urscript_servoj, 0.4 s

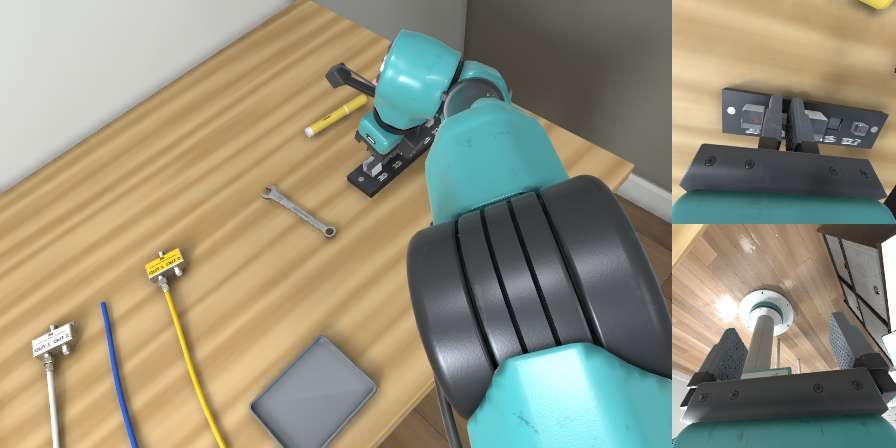R joints -6 25 113 -27 48 25, 561 -282 229, 0 0 -100, 0 -100 0, 94. L joints -13 78 51 -46 47 -115, 885 71 30, 34 15 -93, 40 -91 0, 9. Camera 386 229 596, 57 -7 -82, -32 -94 -15
servoj([-0.0974, 0.4340, 1.9701, -0.4795, 0.8328, 0.4397]) # right
rq_move(0) # right
servoj([-0.2353, 1.3534, 0.8909, -0.8049, 0.8153, -2.0086]) # left
rq_move(231) # left

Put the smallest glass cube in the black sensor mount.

servoj([-0.2348, 1.3539, 0.8926, -0.8075, 0.8133, -2.0064]) # left
rq_move(190) # left
